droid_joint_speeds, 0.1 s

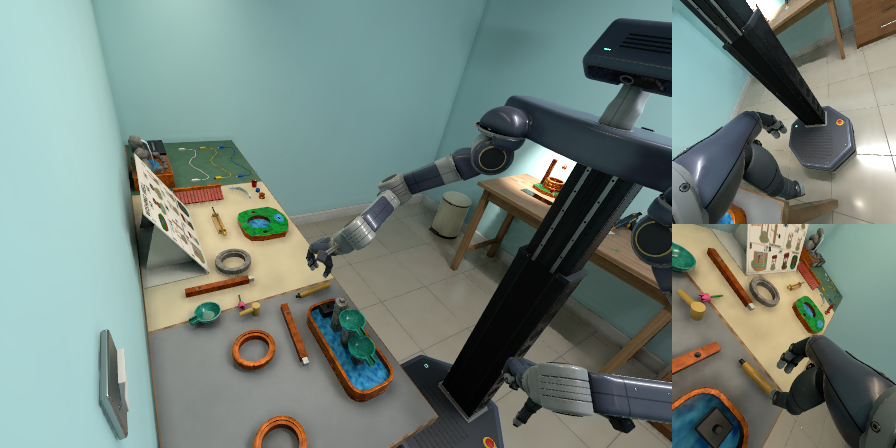R joints 50 49 -86 81 14 -100 99, 493 -339 122, -9 -2 -100, 29 -96 0, 32, tips 15 24 124, 23 70 125, 6 70 125, -10 40 67, -22 39 60. L joints 66 57 -101 97 91 -100 -111, 294 213 151, -2 0 -100, 85 52 -1, 80, tips 15 1 124, 24 -94 126, 7 -94 126, -10 -40 66, -21 -39 59. Torso joints 690. Base. Camera 904 294 789, -48 -69 -55, -86 49 14

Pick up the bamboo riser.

[-0.18, -0.08, 0.21, -0.51, -0.02, 0.01, 0.28, 0.66, 0.000, 0.000, 0.000, 0.000, 0.000, 0.000, 0.000, 0.000, 0.000, 0.000, 0.000, 0.000, 0.000, 0.000, 0.000, 0.00, 0.00, 0.00, 0.00, 0.00, 0.00, 0.00, 0.17, 0.000, 0.000, 0.000, 0.000, 0.000, 0.000, 0.000, 0.000, 0.000, 0.000, 0.000, 0.000, 0.000, 0.000, 0.000, 0.000, 0.000, 0.000, 0.00]
